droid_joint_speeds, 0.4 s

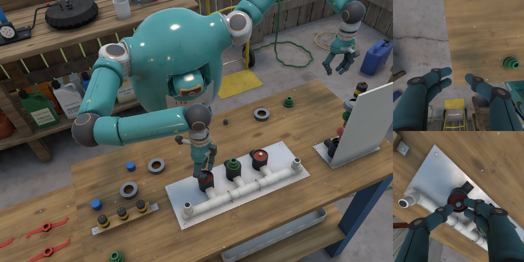R joints 100 50 -65 101 91 -96 -62, 484 -87 943, 1 0 -100, -71 71 0, 19, tips 0 -18 146, 12 18 146, -12 17 147. L joints 76 134 -74 113 -64 71 -100, 282 552 969, 0 -1 -100, -13 -99 1, 24, tips 0 21 145, 12 -20 146, -12 -20 146. Torso joints 433. Base. Camera 1012 -249 1725, -65 19 -73, 37 93 -9

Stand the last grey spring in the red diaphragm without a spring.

[0.11, -0.24, 0.04, 0.36, 0.07, -0.06, 0.34, 0.81, 0.000, 0.000, 0.000, 0.000, 0.000, 0.000, 0.000, -0.002, 0.000, 0.00, 0.00, 0.00, 0.00, 0.00, 0.00, 0.00, 0.81, 0.000, 0.000, 0.000, 0.000, 0.000, 0.000, 0.000, 0.000, 0.000, 0.000, 0.000, 0.000, 0.000]
